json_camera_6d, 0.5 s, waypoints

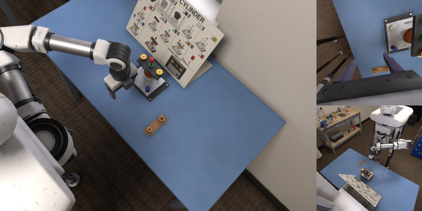R -135 -62 961, -8 38 92, 72 -61 31, 80. Base. Camera 1021, 8 -38 -92
{"arm": {"position": [-0.135, -0.062, 0.961], "rotation": [-0.685, -0.691, 0.230, 0.725, -0.614, 0.314], "gripper": 0.080}, "base": [0.000, 0.000, 0.000]}

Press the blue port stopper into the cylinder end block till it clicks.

{"done": true}
